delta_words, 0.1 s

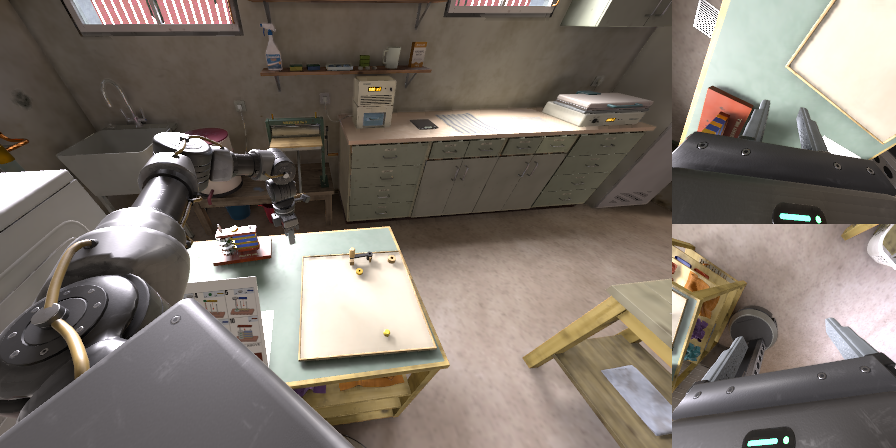R 613 341 -26, 0 100 0, 82 0 -57, 110. L -168 597 604, 0 100 0, 47 0 -88, 39. Base. Head 35 41. Camera 1544, 0 66 75, 100 0 0

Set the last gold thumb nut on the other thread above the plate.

R right 0 L right 56 down 12 near 13 ccw 6 B500500500
